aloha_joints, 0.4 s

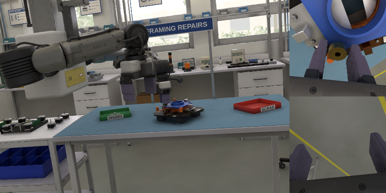R joints 89 70 -81 108 92 -98 66, 470 -400 257, 0 0 -100, 47 88 0, 94. L joints 82 49 -98 116 79 -80 -89, 454 215 102, 0 0 -100, 40 -92 0, 34. Torso joints 372. Base. Camera 677 -1312 412, -21 96 -18, 98 19 -12
[1.426, 0.864, -1.703, 2.020, 1.379, -1.395, -1.547, 0.36, 1.558, 1.221, -1.411, 1.886, 1.614, -1.709, 1.159, 1.00, 0.372, 0.000, 0.000, 0.000]

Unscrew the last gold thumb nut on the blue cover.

[1.472, 0.862, -1.759, 2.019, 1.399, -1.356, -2.461, 0.36, 1.559, 1.221, -1.411, 1.885, 1.615, -1.710, 1.159, 1.00, 0.371, 0.000, 0.000, 0.000]
